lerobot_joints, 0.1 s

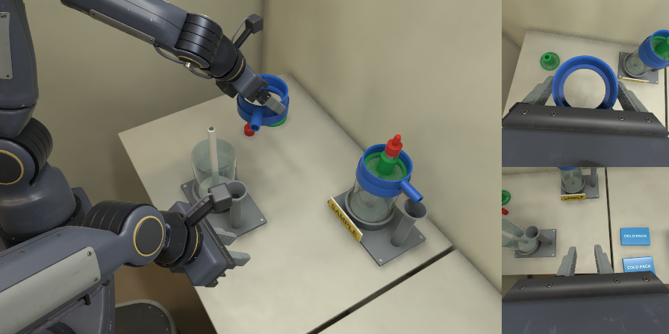R joints -24 2 7 126 133 -30 42, 413 -83 288, 58 20 -79, 32 -95 0, 30. L joints -6 15 2 105 119 -39 63, 547 263 282, 58 21 -79, 34 -94 0, 103. Torso joints 535. Base. Camera 362 -384 869, 15 61 -78, 97 -23 1
{"right_j1.pos": -24.1, "right_j2.pos": 2.5, "right_j3.pos": 6.5, "right_j4.pos": 126.2, "right_j5.pos": 133.1, "right_j6.pos": -30.4, "right_j7.pos": 42.1, "right_grip.pos": 28, "left_j1.pos": -5.7, "left_j2.pos": 15.4, "left_j3.pos": 1.8, "left_j4.pos": 105.2, "left_j5.pos": 119.3, "left_j6.pos": -38.5, "left_j7.pos": 63.2, "left_grip.pos": 94, "t1.pos": 534.7, "forward.pos": 0.0, "left.pos": 0.0, "turn_left.pos": 0.0}

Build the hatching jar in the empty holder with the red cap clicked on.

{"right_j1.pos": -23.5, "right_j2.pos": 1.5, "right_j3.pos": 5.9, "right_j4.pos": 126.8, "right_j5.pos": 132.2, "right_j6.pos": -31.0, "right_j7.pos": 43.8, "right_grip.pos": 28, "left_j1.pos": -12.2, "left_j2.pos": 12.2, "left_j3.pos": 2.4, "left_j4.pos": 107.4, "left_j5.pos": 118.3, "left_j6.pos": -50.3, "left_j7.pos": 75.1, "left_grip.pos": 85, "t1.pos": 534.7, "forward.pos": 0.0, "left.pos": 0.0, "turn_left.pos": 0.0}
